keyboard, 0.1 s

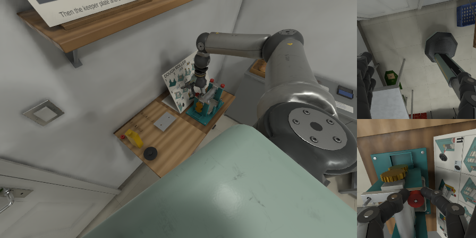R 115 590 582, 0 100 0, -75 0 67, 16, tips 0 -20 145, 23 102 130, 0 14 149, -23 104 128. L -522 190 -149, 2 100 1, 81 -2 59, 126, tips 0 76 145, 23 -74 147, 0 -74 147, -23 -74 147. Base. Head -36 56. Camera 765, 0 83 56, 100 0 0

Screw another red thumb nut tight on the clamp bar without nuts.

R> w1 e11 x13
